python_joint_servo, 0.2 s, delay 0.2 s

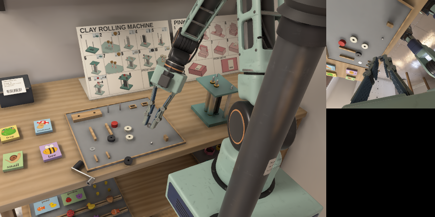R joints 18 27 11 123 27 46 23, 386 63 114, -14 42 -89, -79 -59 -16, 16. Torso joints 417. Base. Camera -280 430 698, 70 -43 -57, -47 -88 9
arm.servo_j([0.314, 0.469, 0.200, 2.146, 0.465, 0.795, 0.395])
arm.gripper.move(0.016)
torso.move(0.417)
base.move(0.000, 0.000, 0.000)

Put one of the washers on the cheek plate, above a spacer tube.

arm.servo_j([0.631, 0.572, 0.119, 2.013, 0.578, 1.127, 0.369])
arm.gripper.move(0.012)
torso.move(0.416)
